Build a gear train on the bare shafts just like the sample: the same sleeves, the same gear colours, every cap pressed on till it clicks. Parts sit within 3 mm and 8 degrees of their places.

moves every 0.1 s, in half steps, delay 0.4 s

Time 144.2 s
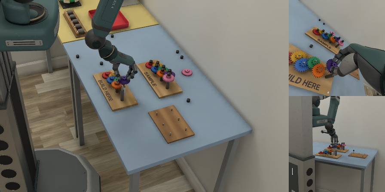C542 R490751548500600500597500525019t515529624i524563625m506564625e487614543

R500514500497496501500
R500514500498496499500
R500512500496496498500
R500510500498496499500
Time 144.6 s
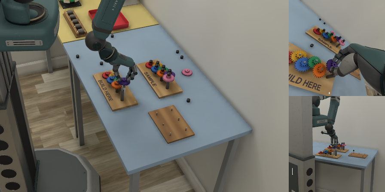C542 R490753548501600500597500525019t515529624i524563625m506564625e488616543

R499508502
R500510500
R500510500
R500510500502502501500
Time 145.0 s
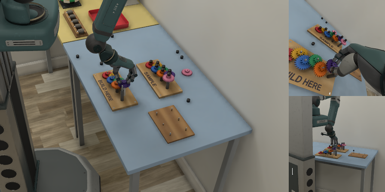C542 R490756548501600498596500528019t515529624i524563625m506564625e489619544

R500508500502504501500
hold
R501502498
hold
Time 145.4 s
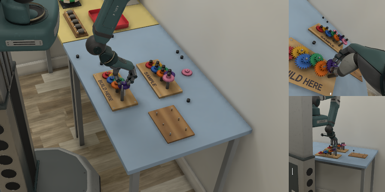C542 R490758548501600497596500529019t515529624i524563625m506564625e489621544

hold
hold
R500500500
hold
